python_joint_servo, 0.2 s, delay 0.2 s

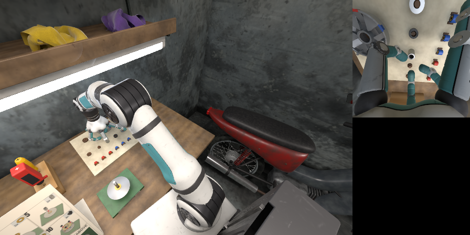R joints -15 39 83 0 58 -128, 656 166 70, 0 0 -100, -80 60 0, 36, tips 0 -26 132, 113 -37 129, 16 21 132, -16 21 132, -111 -36 131. Torso joints 632. Base. Camera 7 139 730, 56 -43 -71, -61 -79 0
arm.servo_j([-0.270, 0.675, 1.445, 0.002, 1.017, -2.229])
arm.gripper.move(0.036)
arm.move_thumb(0.000, -0.026, 0.132)
arm.move_index(0.113, -0.037, 0.129)
arm.move_middle(0.016, 0.021, 0.132)
arm.move_ring(-0.016, 0.021, 0.132)
arm.move_little(-0.111, -0.036, 0.131)
torso.move(0.632)
base.move(0.000, 0.000, 0.000)

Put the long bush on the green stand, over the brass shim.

arm.servo_j([-0.272, 0.691, 1.453, 0.001, 0.992, -2.227])
arm.gripper.move(0.037)
arm.move_index(0.113, -0.036, 0.129)
arm.move_middle(0.016, 0.022, 0.132)
arm.move_ring(-0.016, 0.022, 0.132)
arm.move_little(-0.113, -0.037, 0.129)
